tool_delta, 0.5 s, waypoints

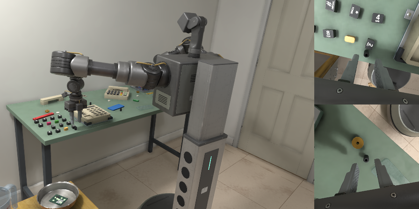R 52 637 1826, 0 100 0, 12 0 -99, 33. L -385 637 1329, 0 100 0, 68 0 73, 33. Base. Camera 692, 4 35 94, 99 -10 0

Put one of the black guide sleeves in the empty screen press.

R500499535 L500500500
